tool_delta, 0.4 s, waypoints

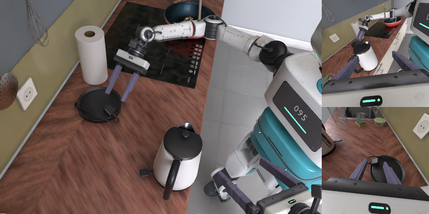R -104 785 684, -38 61 -69, -87 1 49, 62. L 274 624 309, -36 45 82, 93 7 37, 128. Camera 879, 7 78 63, 100 -9 0

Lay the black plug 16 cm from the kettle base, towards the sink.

R479506559499499500500 L500500500
